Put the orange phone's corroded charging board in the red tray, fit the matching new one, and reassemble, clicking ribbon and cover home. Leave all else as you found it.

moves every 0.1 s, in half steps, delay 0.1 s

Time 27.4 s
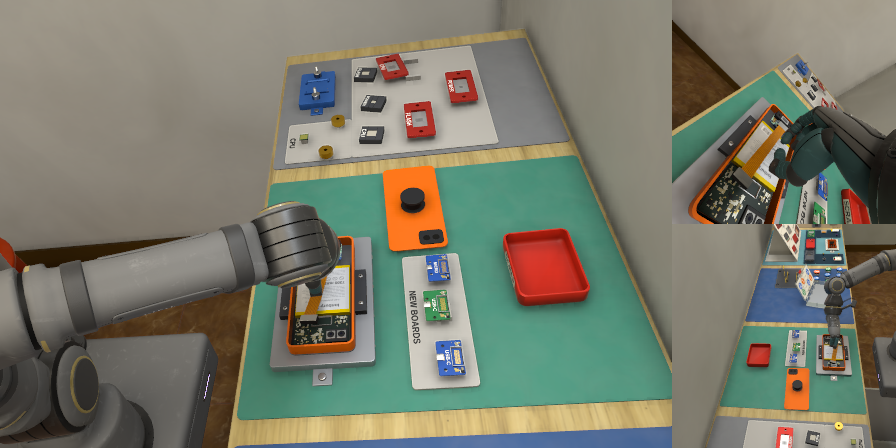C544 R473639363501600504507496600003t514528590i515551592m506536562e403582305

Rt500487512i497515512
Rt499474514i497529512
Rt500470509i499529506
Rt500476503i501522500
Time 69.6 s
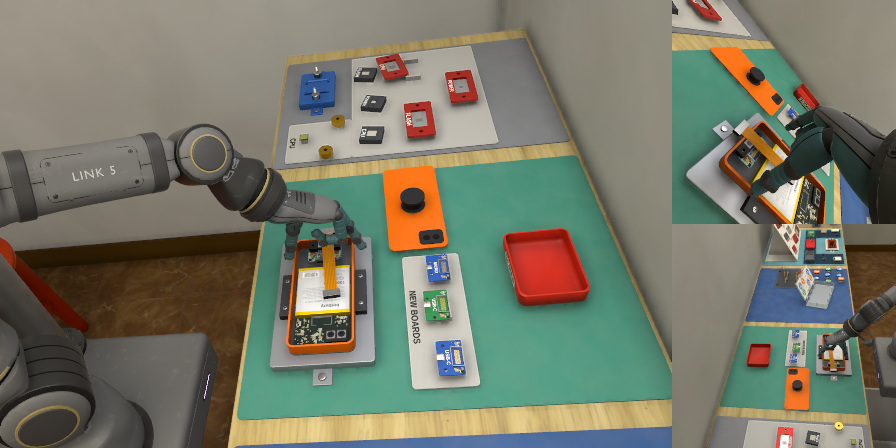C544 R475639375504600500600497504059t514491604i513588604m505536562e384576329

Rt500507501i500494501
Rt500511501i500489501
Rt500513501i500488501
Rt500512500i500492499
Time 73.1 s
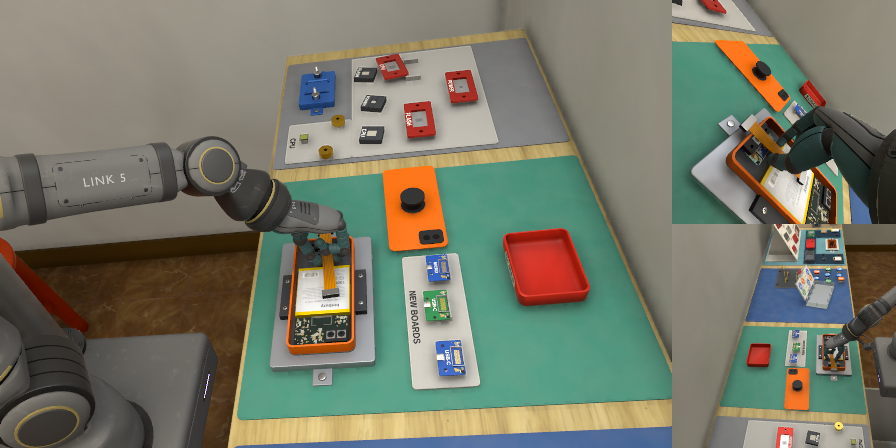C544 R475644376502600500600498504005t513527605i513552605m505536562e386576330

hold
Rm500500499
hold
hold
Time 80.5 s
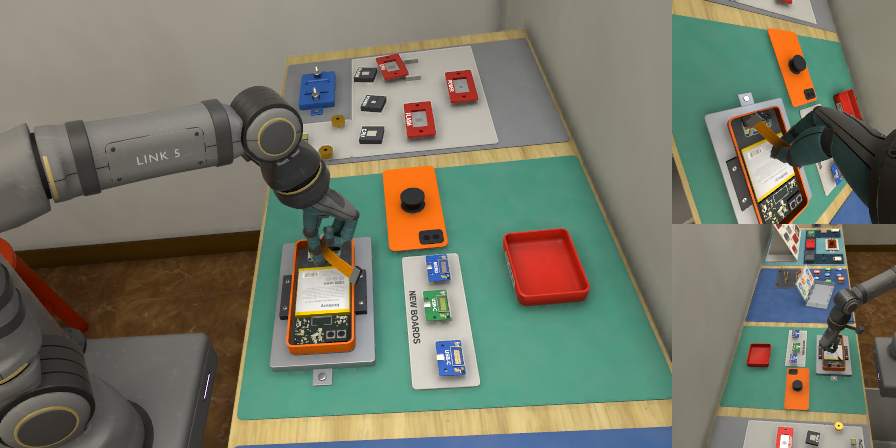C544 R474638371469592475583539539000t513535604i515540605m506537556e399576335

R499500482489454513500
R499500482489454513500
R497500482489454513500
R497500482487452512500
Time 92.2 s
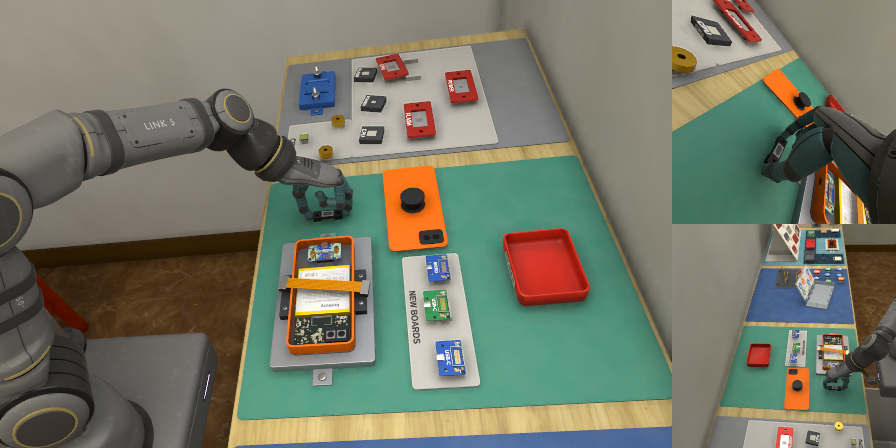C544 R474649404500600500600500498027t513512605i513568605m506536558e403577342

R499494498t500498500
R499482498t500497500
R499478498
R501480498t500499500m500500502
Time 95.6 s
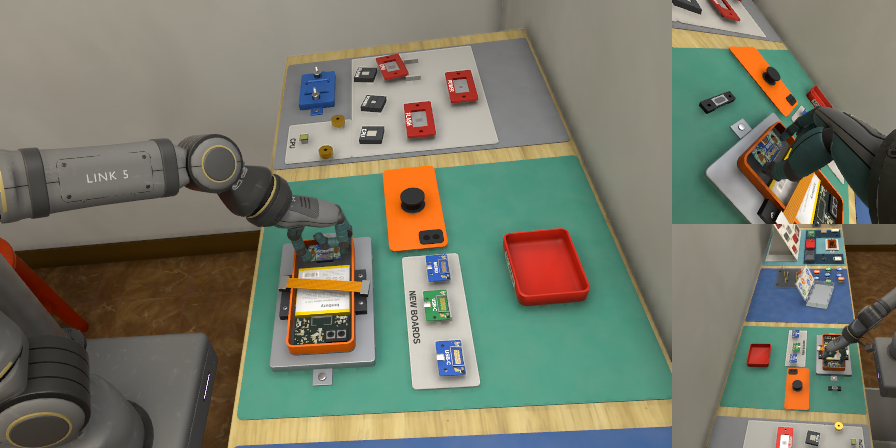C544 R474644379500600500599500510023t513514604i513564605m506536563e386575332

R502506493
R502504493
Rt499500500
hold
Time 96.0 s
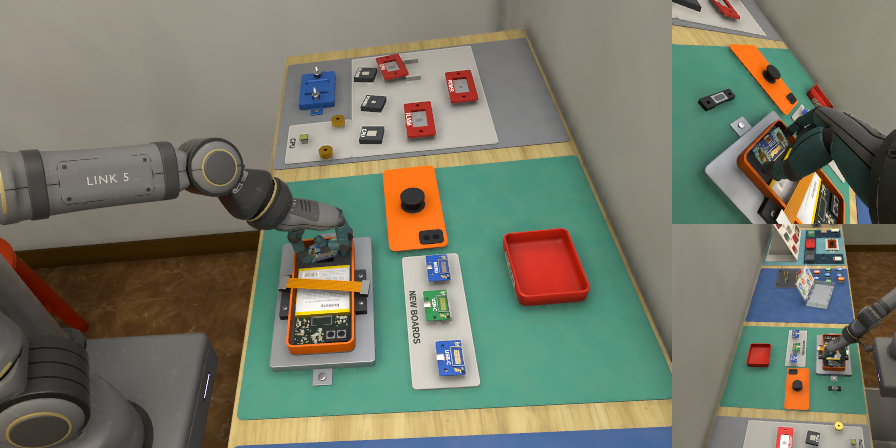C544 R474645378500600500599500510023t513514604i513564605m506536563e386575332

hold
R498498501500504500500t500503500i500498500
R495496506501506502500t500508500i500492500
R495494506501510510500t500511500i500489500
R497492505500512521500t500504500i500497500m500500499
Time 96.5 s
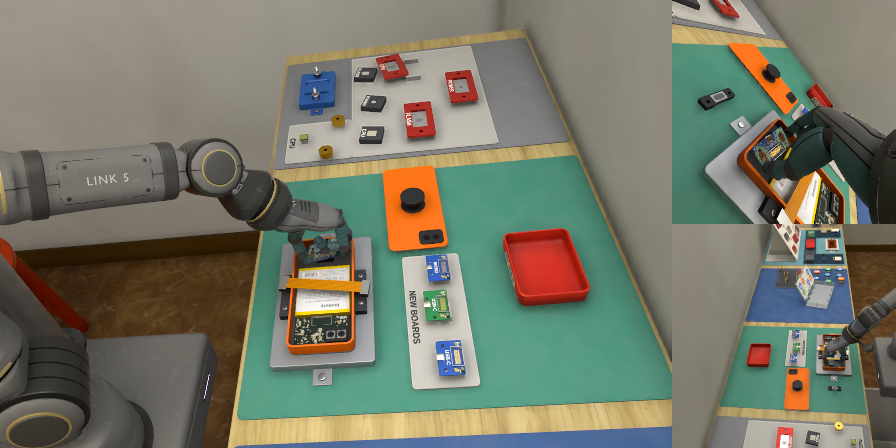C544 R474645378500600500600500509020t513517605i513562605m506536563e385576332

R501490504498514536500t501508498i501494498m500500498
R503490503499514548500t501512497i501490497m500500497
R504490501499512554500t501513497i501488497
R502490501500508556500i501492498m500500497
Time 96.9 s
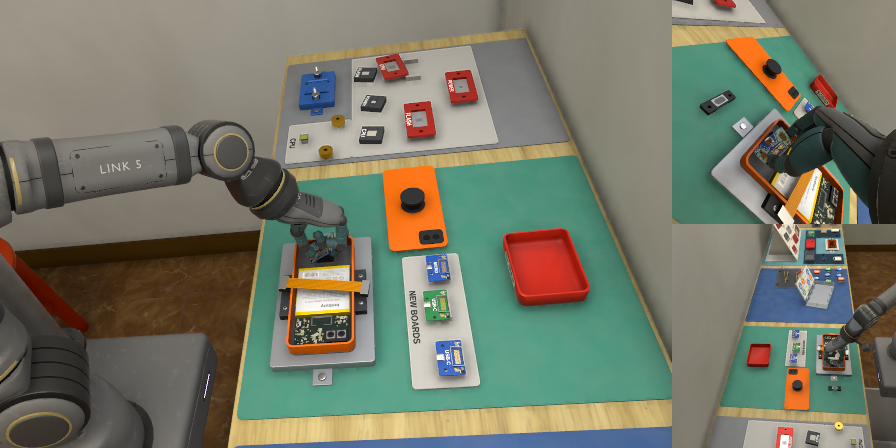C544 R473644379486599500599514502005t513527603i514552604m506536561e390575334

R502492499501504556500t499492502i499504503m499500503
R502492499502502551500t499495501i499506502m499500503
R502494499501500539500t500502500i500499500m500500501
Rt500498501i500502501m500501501
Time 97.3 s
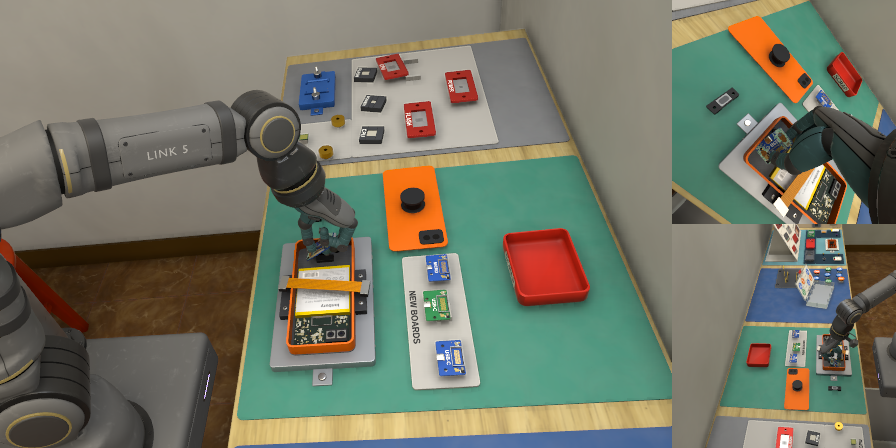C544 R473642380459591501591541499003t513528603i513551605m505536561e401576337

hold
hold
hold
hold
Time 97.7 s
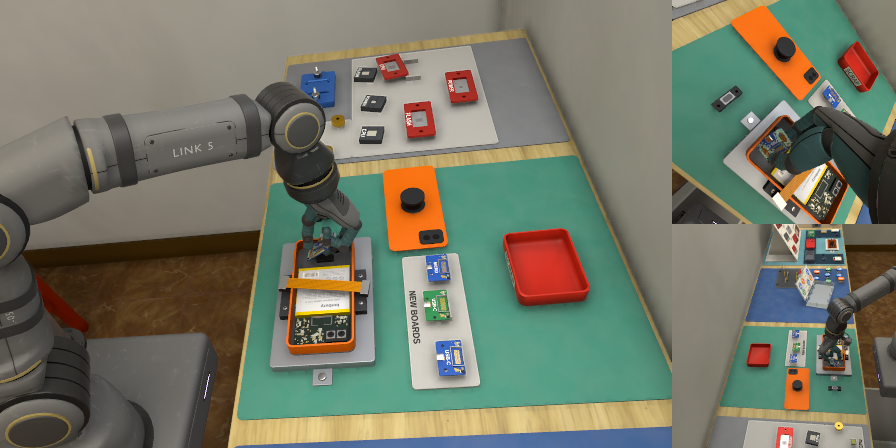C544 R473642380450587501587550499006t513527604i513552606m505537562e406577338

hold
R506502498501500510500t500504500i500495500
R510502497501500518500t500505500i500494500
R514504498501502525500t500505500i500493500
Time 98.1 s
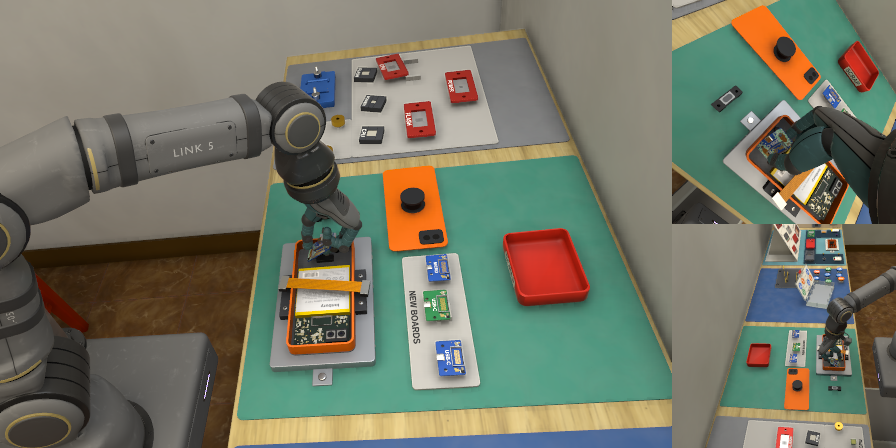C544 R472642380449586501586551499005t513527604i513552606m505537562e406577338

R514504498500500523500t500505500i501493499
R510502497501500516500t500504500
Rt500505500
R501500498t500502499i500497499
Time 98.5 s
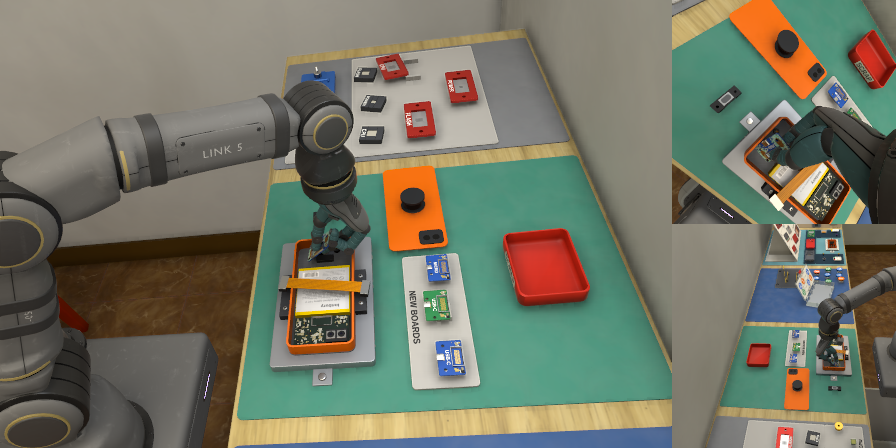C544 R474642380440580501580560499000t513532605i514544606m505537562e413579340

Rt501504498i501495498m500500498
Ri501494498m500500497
Rt501505499
Rt500505499m500500497
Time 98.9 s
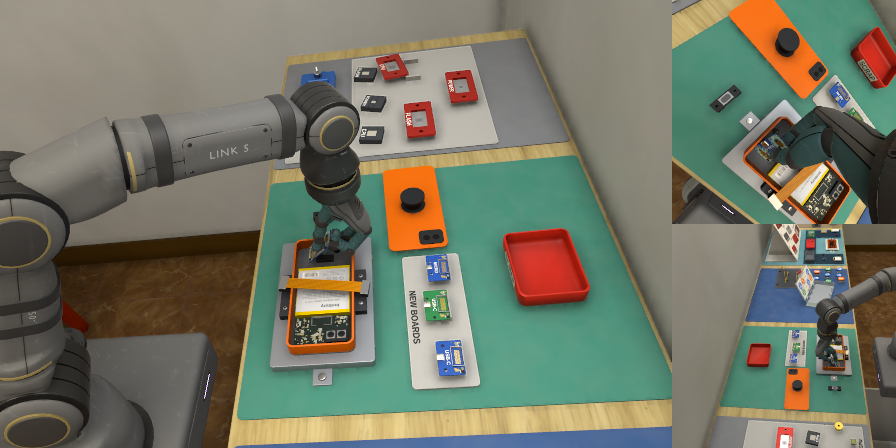C544 R474642379438579501579562499000t513532604i514543605m505537561e413579340

hold
hold
R502496499500502500500
R502490499
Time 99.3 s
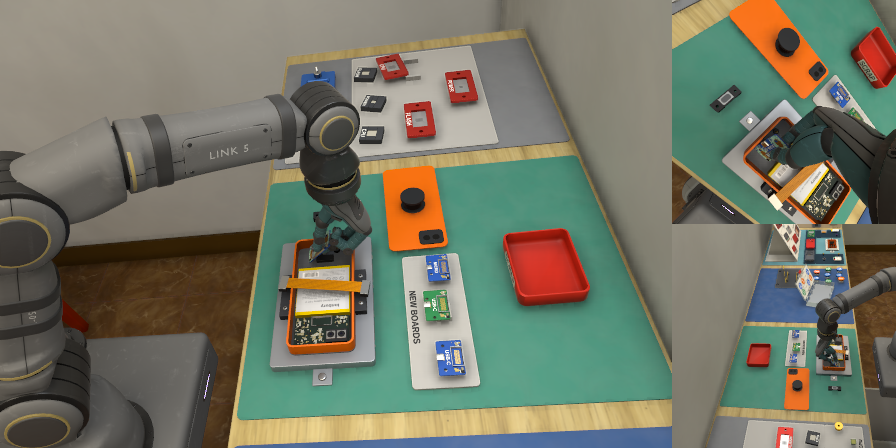C544 R474642379438579501579562499000t513533605i514543605m505537558e413579340

R500484500499502496500
R500476500500500492500
R500468500499500482500
R499460498499500473500
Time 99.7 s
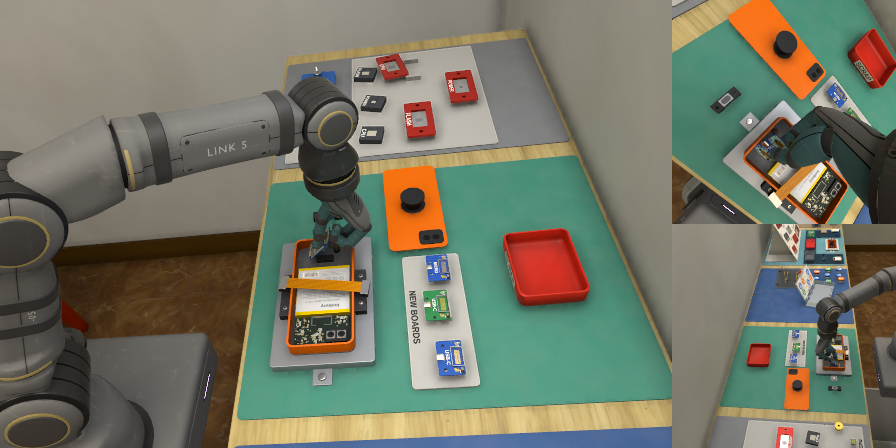C544 R474641380439580501580561498000t513533605i514543605m505537558e413579340

R499466498500500477500
hold
R501490498500500494500
hold
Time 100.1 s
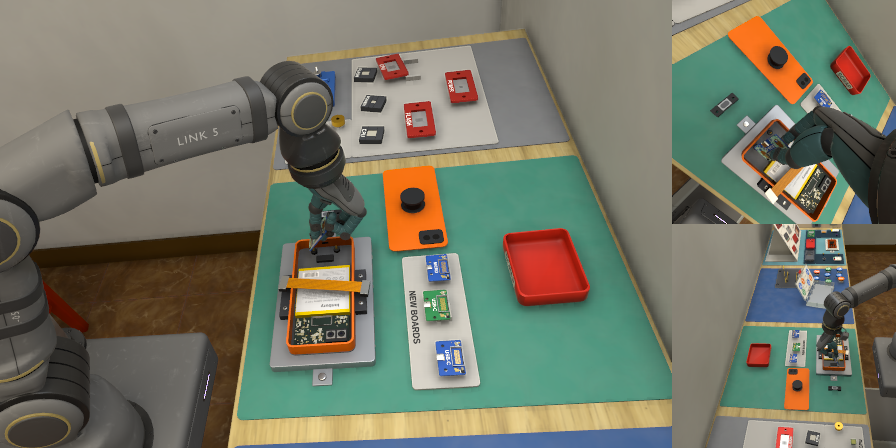C544 R474636380449586501586551498000t513533605i514543605m505537558e407577339

hold
hold
R517496495499500498500
R537490491500500494500
R563484486499498484500
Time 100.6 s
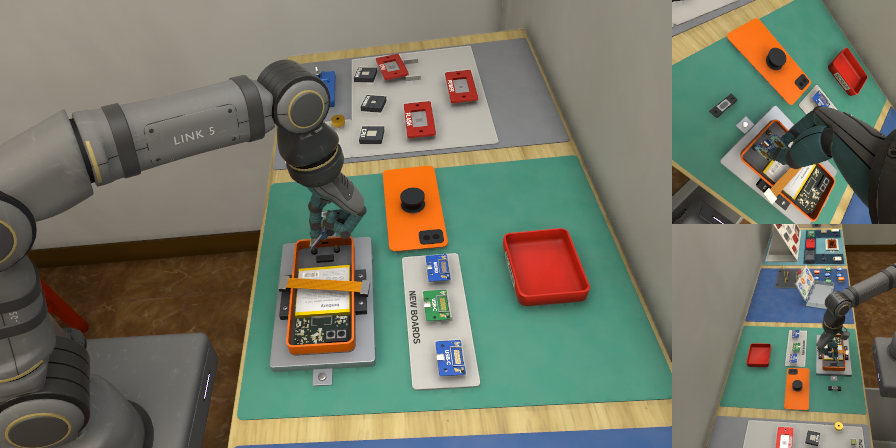C544 R475635380450586501586550498000t513533605i514543605m505537558e407577338

R582478483500498473500
R600478478501496460500
R611478474501496454500
R621486471500494450500
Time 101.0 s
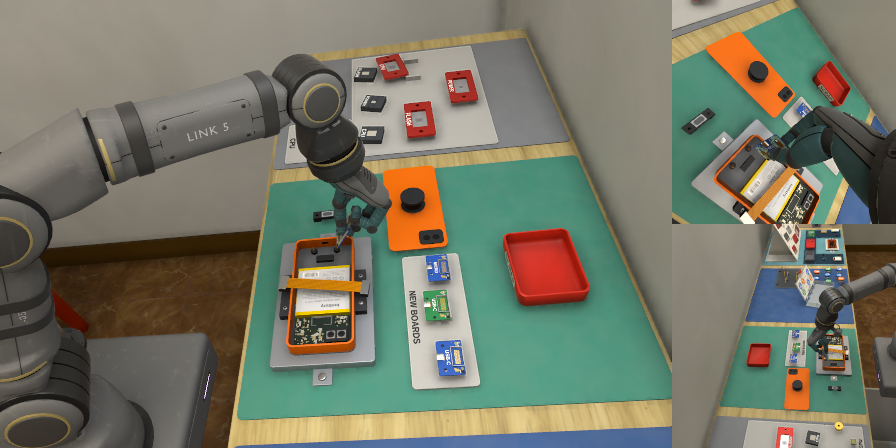C544 R485633378459591501591541499000t513533605i514543605m505537558e411578339

R623492471500494448500
R625498472502494448500
R625502470502496448500
R627504470502496449500
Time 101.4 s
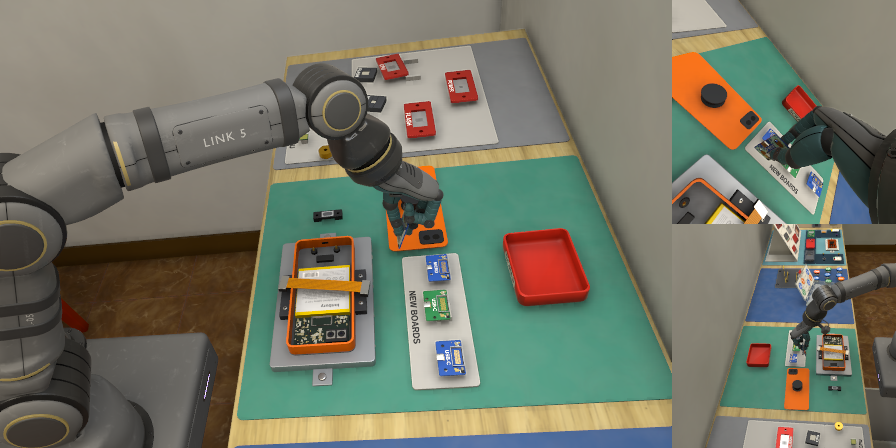C544 R504632374483599500599517502000t513533605i514543605m505537558e414579339

R625508470501496454500
R618510475501496466500t501505498i500496499
R608510477
R588510481
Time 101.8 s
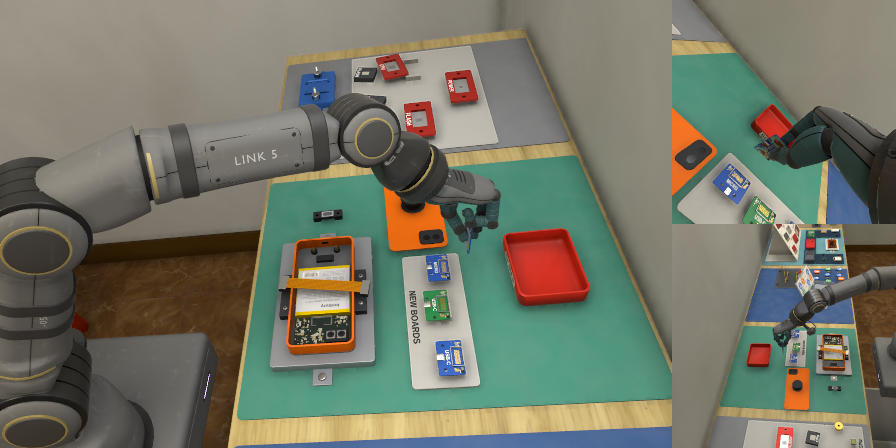C544 R523633370507600500600493504000t513533605i514544606m505537558e420582339

R568508484
R543506490
hold
hold
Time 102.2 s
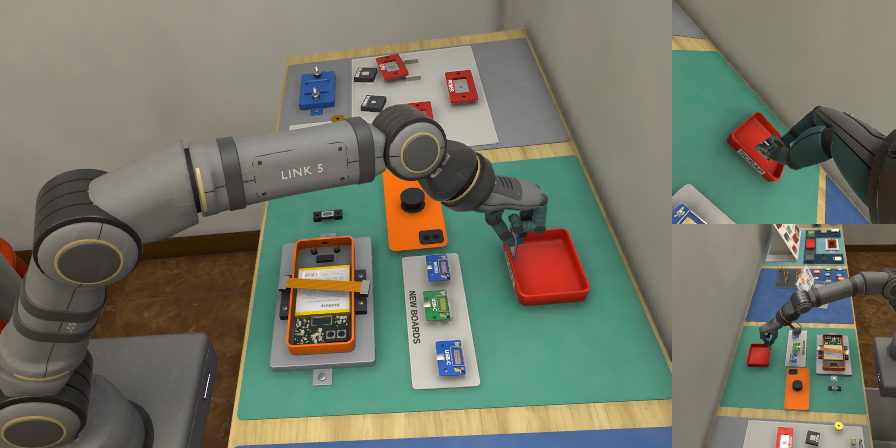C544 R535634367510599500599490504000t513533604i514543606m505537558e429587340

hold
R501498498
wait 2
R501510498501500502500
R503522497499500504500
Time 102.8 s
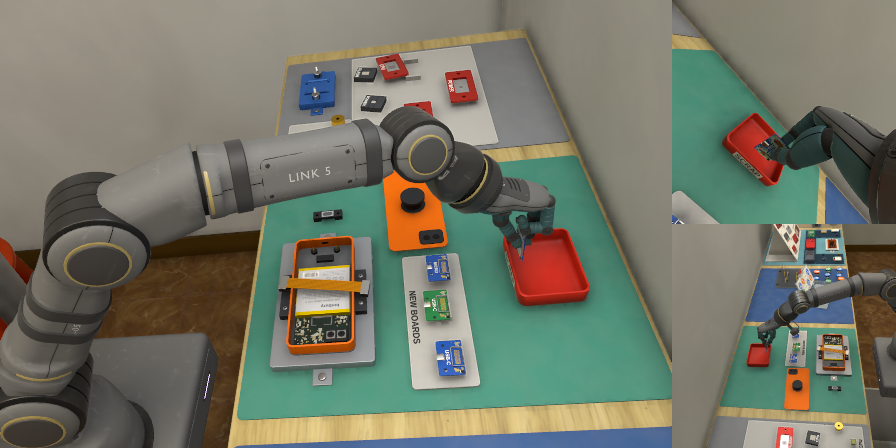C544 R536634367511599500599489504000t513533604i514543606m505537558e430588340

R503532497500502506500
R503538497500502508500
R501536498
R501530498500500506500
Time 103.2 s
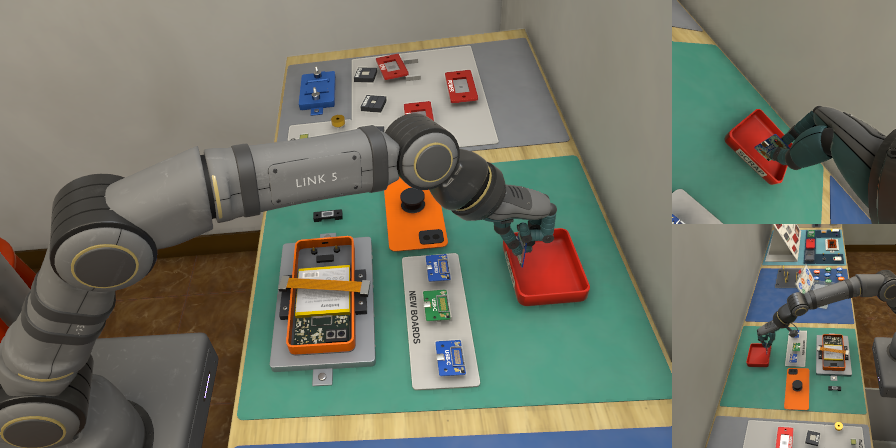C544 R537638367508600500600492504000t513533604i514543606m505537558e432589340

R499520498
hold
hold
hold
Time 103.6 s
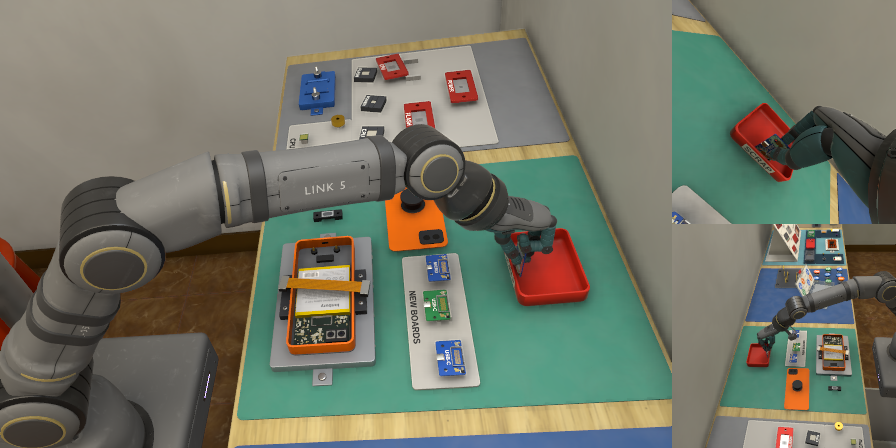C544 R537642366506600500600494504000t513533604i514543606m505537558e433590341

hold
hold
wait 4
R504502499t501502499i501498499
R508504500t500499500i500499500
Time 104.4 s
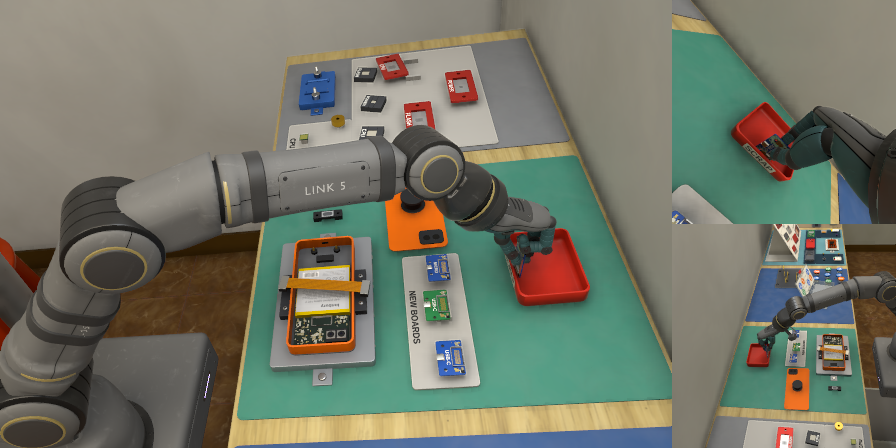C544 R537642366506600500600494504000t513533604i514543606m505537558e433590341

R515510500i500501500
R521512500t500499500i500502500
R525516499t500498500i500503500
R527518499t500497500i499503500
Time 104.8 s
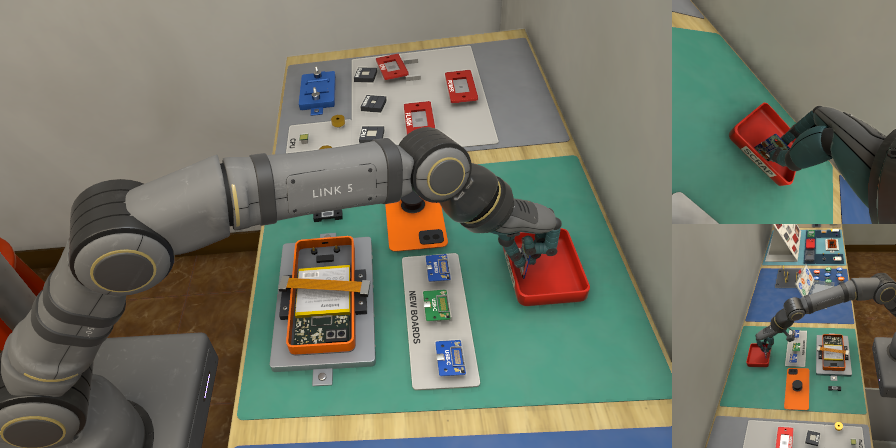C544 R539643367505600500600495504000t513531604i514545606m505537558e434591341

R525518499t500492500i499510500m500500502
R523516500t500487500i499514500m500499503
R519512501t500485500i499516500m500499503
R515506500t500491500m500500502
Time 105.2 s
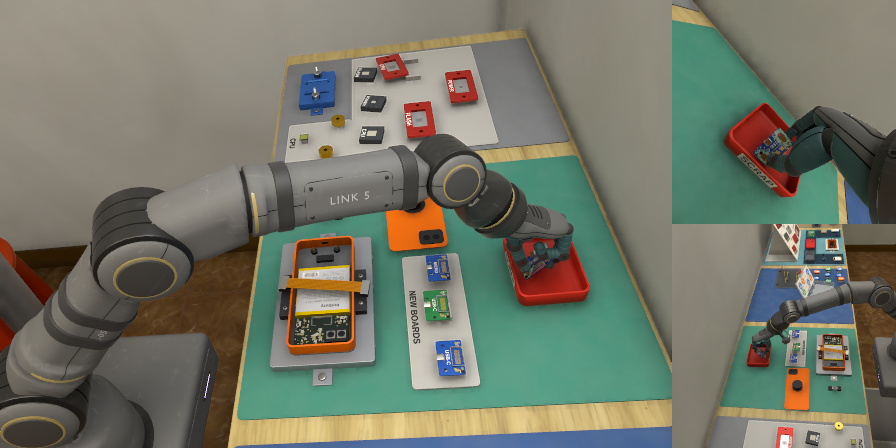C544 R542646367505600500600495504012t513521604i513556606m505536560e438595341

R510498499m500500502
R506486498
R504470499m500500501
R502458499
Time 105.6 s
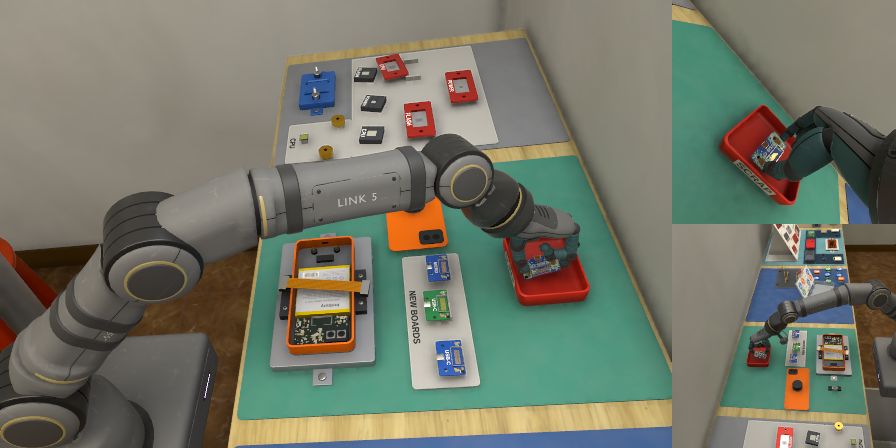C544 R544646367505600500600495504023t513515604i512564606m505536562e440597342

R502462499
hold
hold
R499496498
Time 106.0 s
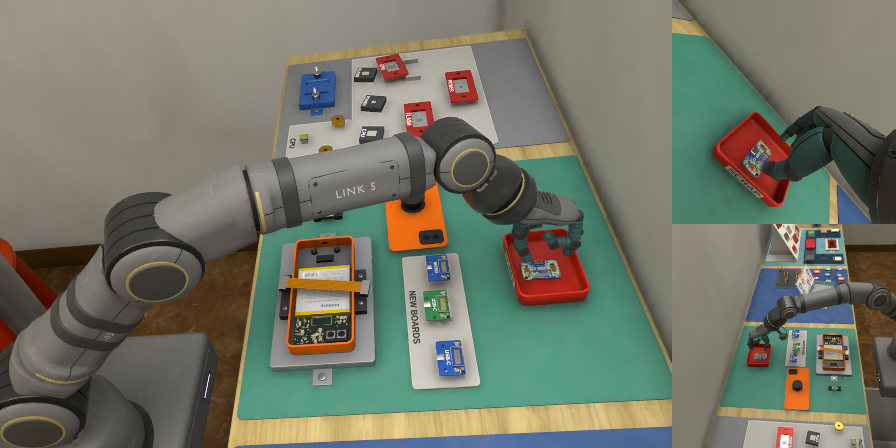C544 R544641367506600500600494504023t513515604i512564606m505536562e440597342

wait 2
R488488487500488500500t500498500i500502500
R474480474501472502500t500493500i500507500
R455474461499450502500t500493500
R444478451499430502500
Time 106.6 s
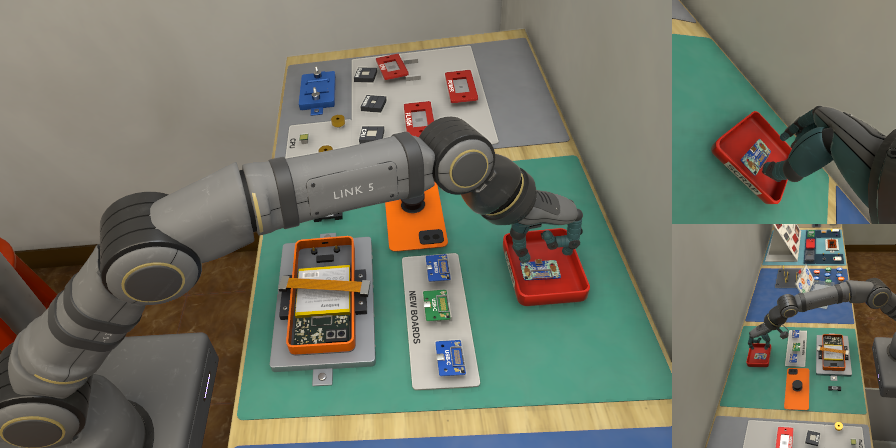C544 R543640366505600500600495508026t512513604i512566606m505536562e439596340

R437484447499418502500
R434490444498412501500
R433494442498408501500
R431496443499408502500
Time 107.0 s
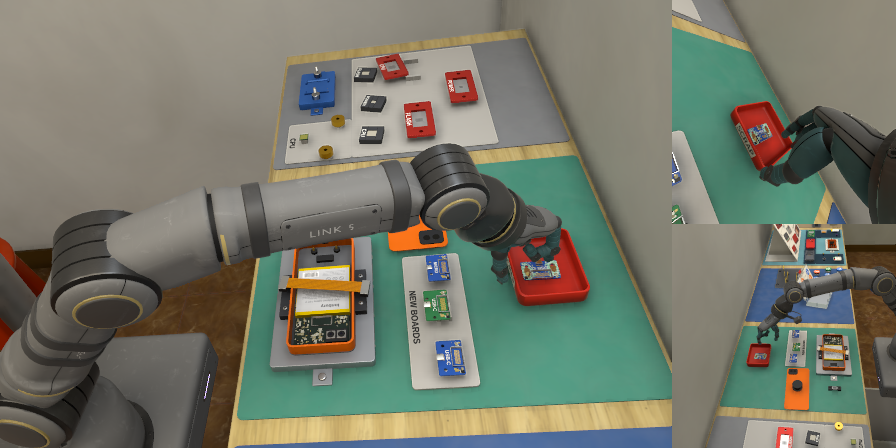C544 R534637359503600501590497543033t512508604i512571606m505536562e434590329

R431498443499406502500
R433498442501406502500
R433498442501406502500
R433498440501408504500
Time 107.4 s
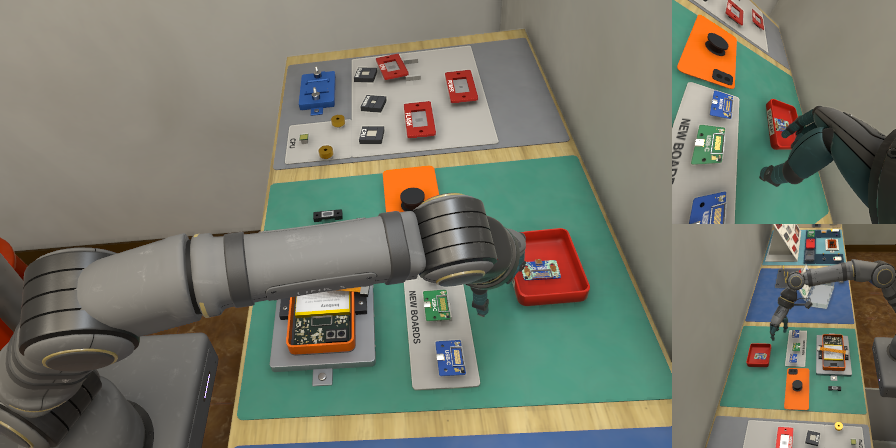C544 R524637350503600500561498579033t512508604i512571606m505536562e432591318

R433500440499410504500
R433504442499416504500
R445516453499436502500
R459526466
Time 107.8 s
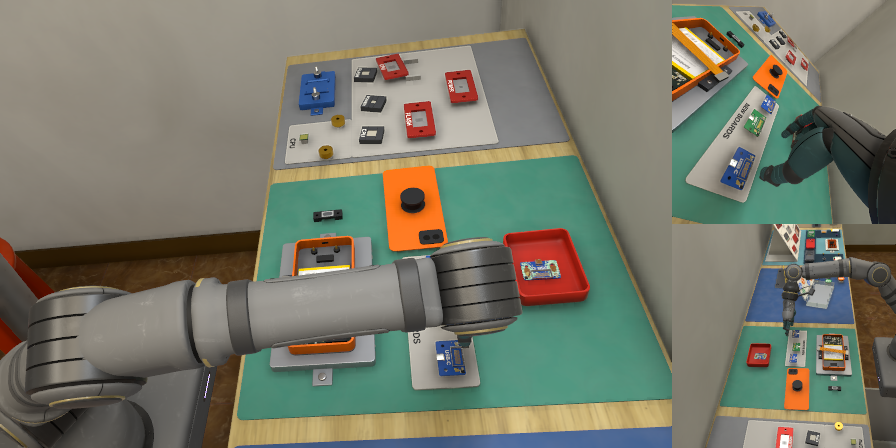C544 R515637342501600501519499598033t512508604i512571606m505536562e434594312

R476526480
hold
hold
hold
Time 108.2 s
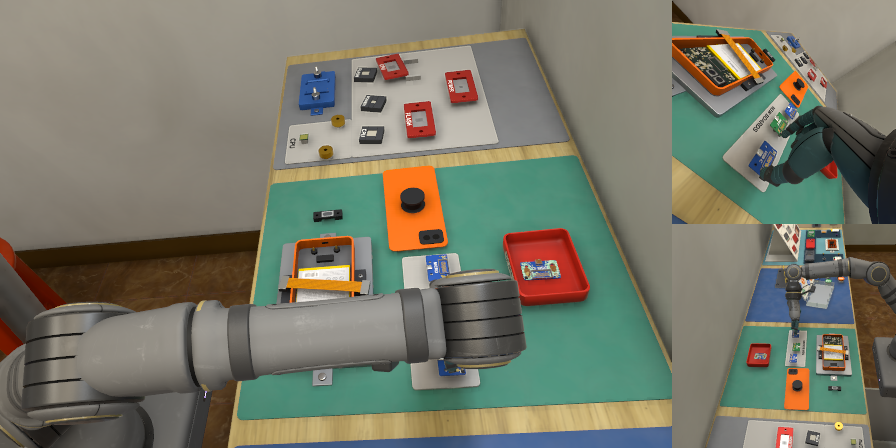C544 R509640338501600501502499600033t512508604i512571606m505536562e434595309

R499500498
hold
R501500498
R503510495
R504522493501500502500
R502530493
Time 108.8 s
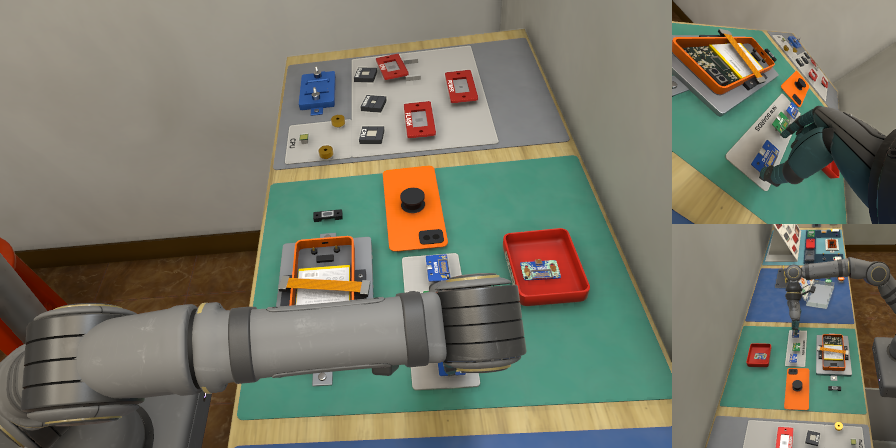C544 R509641338500600501502499600033t512508604i512571606m505536562e434595309

R503534495
R501530498
R502526499
R500516500
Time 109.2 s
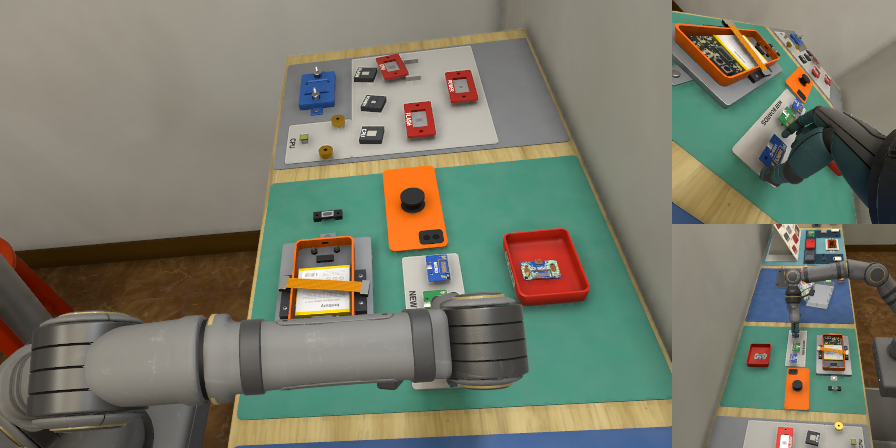C544 R510646337499600501502499600033t512508604i512571606m505536562e435597308

hold
hold
hold
R500500500t500504500i500498500
Rt500506500i500496500
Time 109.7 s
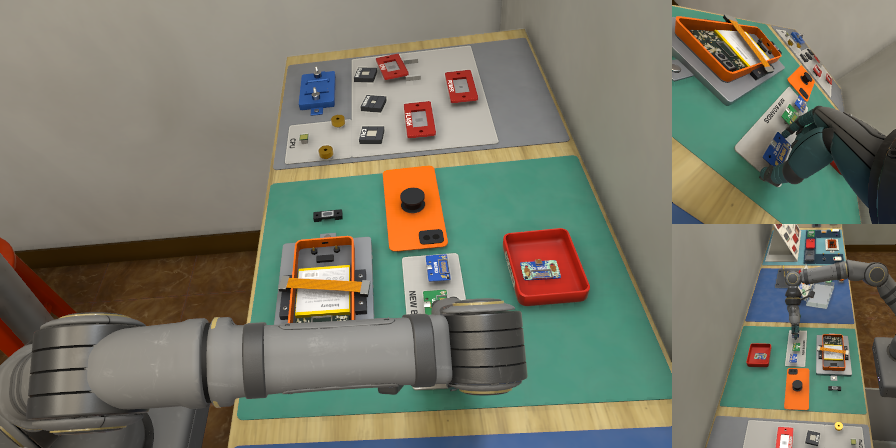C544 R510648337499600501502499600033t512508604i512571606m505536562e435597308

Rt500506500i500496500
Rt500505500i500496500
R500500500t500501500i500498500
Rm500500499
Rm500500498
Rt500502500
hold
Rm500500499
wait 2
R499498498
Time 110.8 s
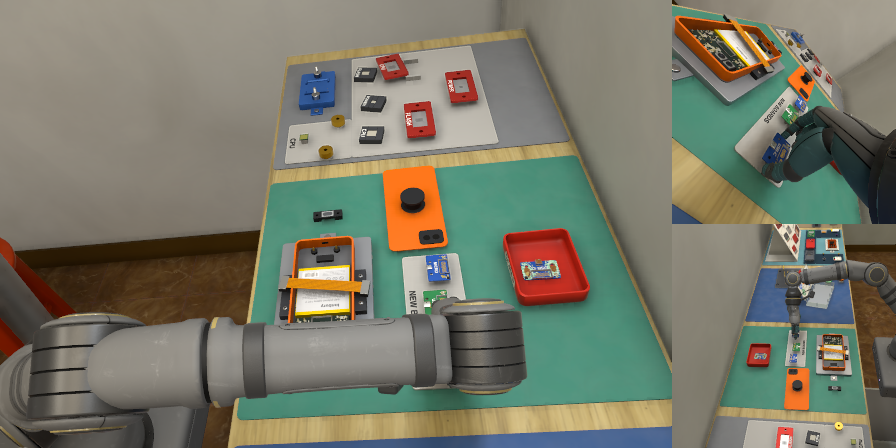C544 R510648337499600501502499600028t512512605i512568606m505536560e435597308

R499494498
R500488500
R500482500
R500474500
R500472500
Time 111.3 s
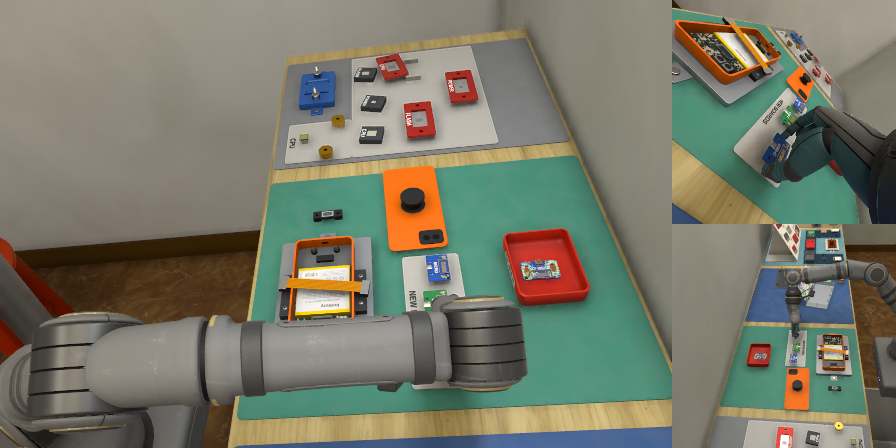C544 R510646337499600501502499600028t512512605i512568606m505536560e434597308

R500476500
hold
hold
hold
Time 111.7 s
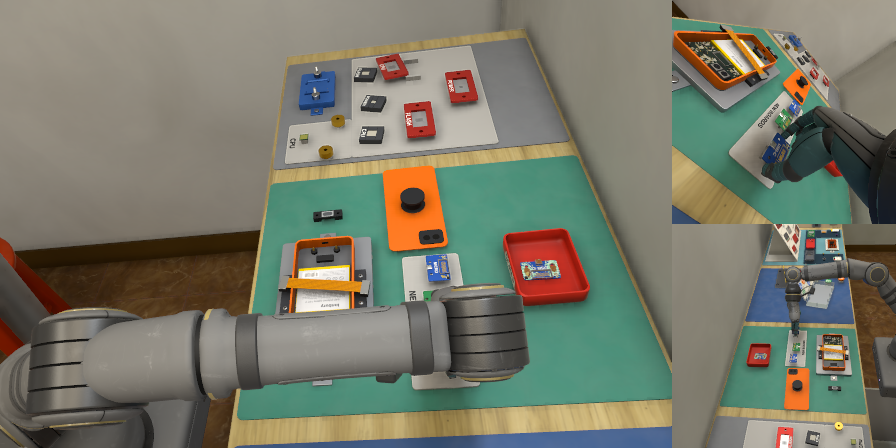C544 R510643337499600501502499600028t512512605i512568606m505536560e434596309

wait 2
R499500498
Re499494513
Re500488523
Re502486535
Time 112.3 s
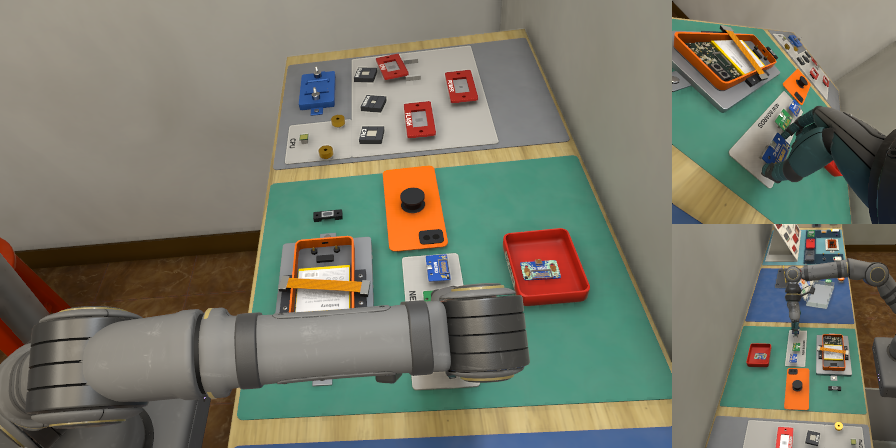C544 R510643337499600501502499600028t512512605i512568606m505536560e434596309

Re503486539
R499496502e498484538
R492482509500508500500e484474532
R483470520500520500500e465460529
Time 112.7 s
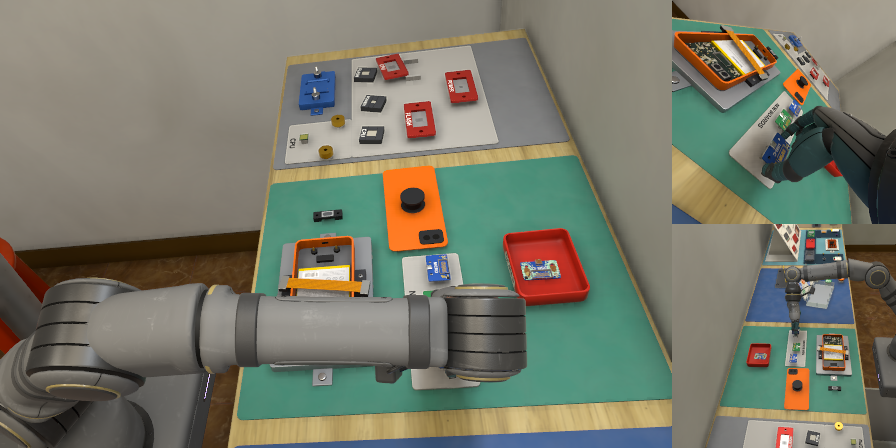C544 R510643337499600501502499600028t512512605i512568606m505536560e435594314

R472460533500540500500e434444531
R462458548500556500500
R453468559500568500500
R446480565500574500500
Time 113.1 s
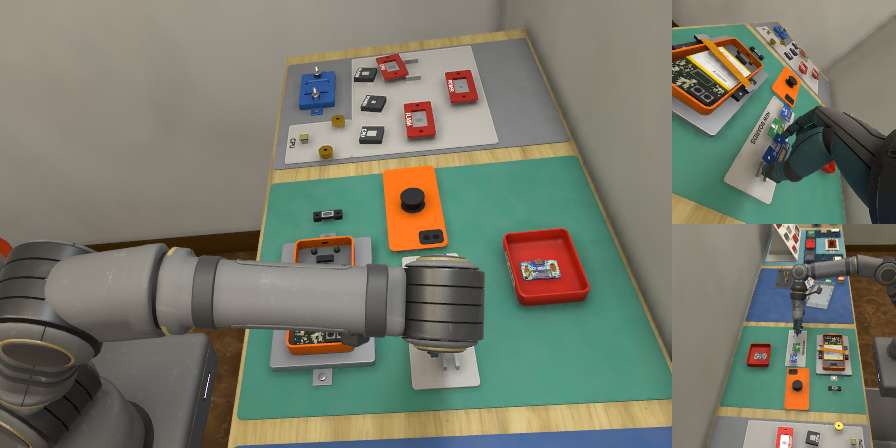C544 R506638342500600501521499598028t512512605i512568606m505536560e427587319

R442492567500576500500
R440498567500576500500
R440500567500576500500
R441500569500576500500
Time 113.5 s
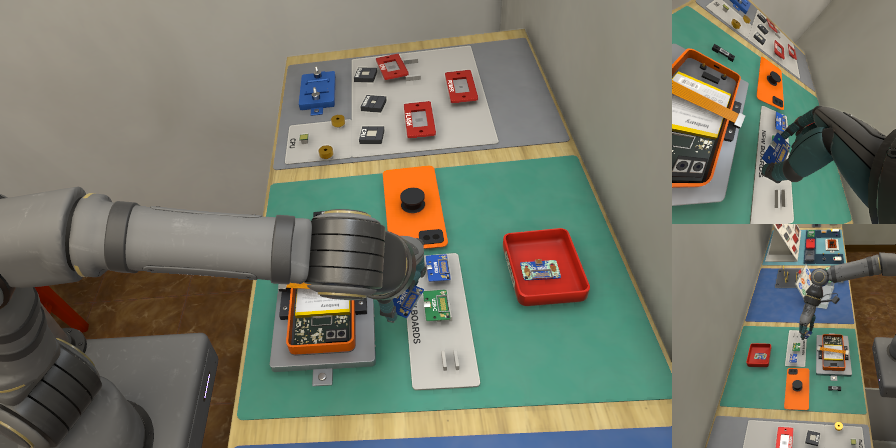C544 R497636352500600501557500582028t512512605i512568606m505536560e410578328

R441500569500576500500
R441500569500576500500
R441500569500576500500
R441498571501576502500
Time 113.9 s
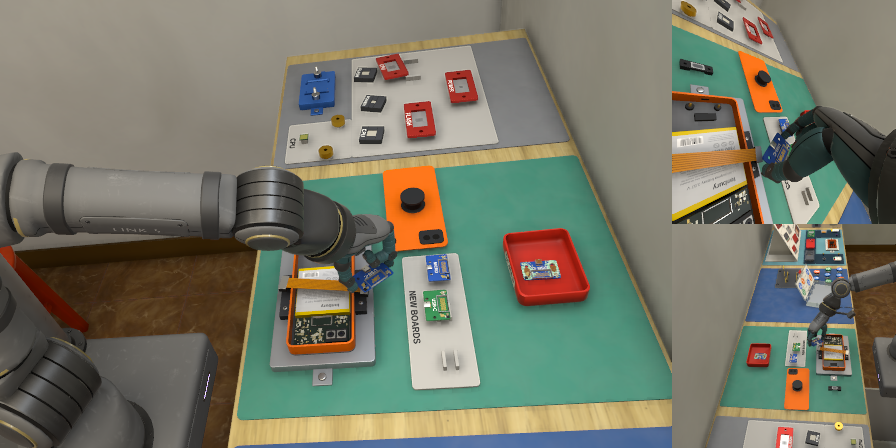C544 R488636363500600500584500554028t512512605i512568606m505536560e393575336

R441498571501576502500
R443500570501574502500
R445506568500568500500
R449514562500558500500
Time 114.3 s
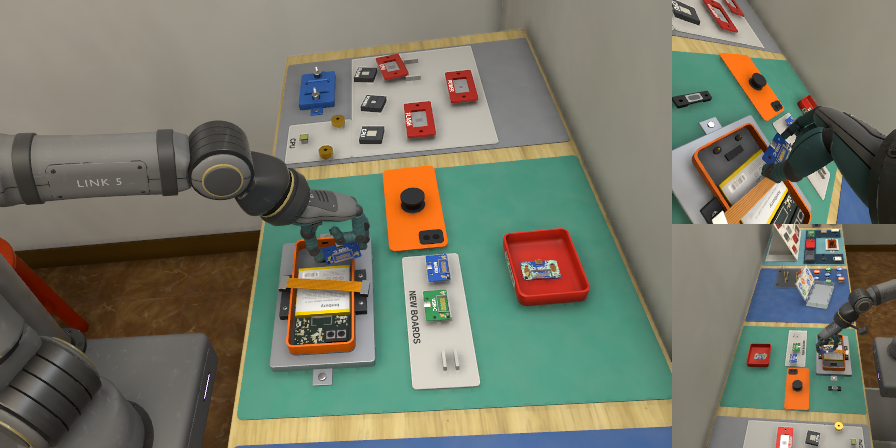C544 R479636373499600500598501519028t512512605i512568606m505536560e381577343

R463530544500540500500
R477538528
R491538511
R497528505
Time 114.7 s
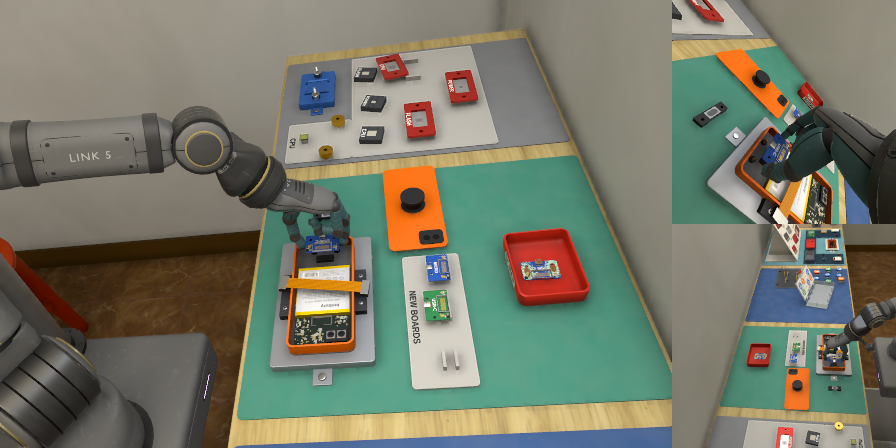C544 R474640380500600500600500498028t512512605i512568606m505536560e375581352

R501520502
R501514502
hold
R502504499
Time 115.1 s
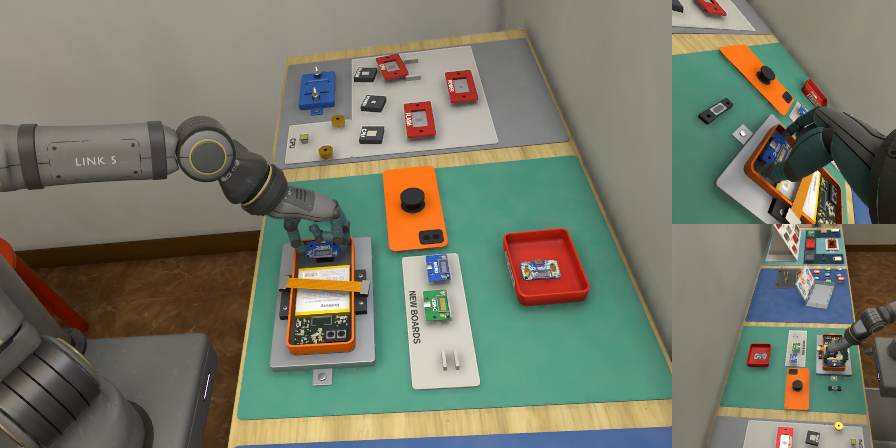C544 R473643381500600500600500498028t512512605i512568606m505536560e375581352

hold
hold
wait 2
R502500501500502500500
R503500503499502502500
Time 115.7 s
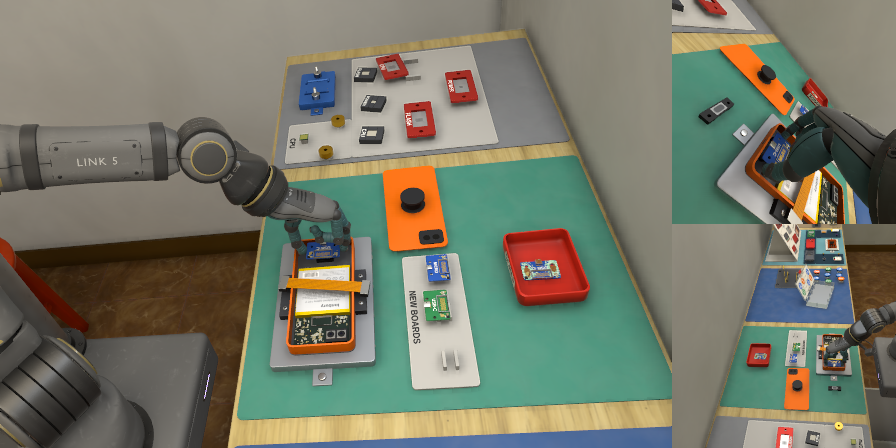C544 R473644381499600500600501498028t512512605i512568606m505536560e375581352

R503502503
hold
R502504499
R502506499
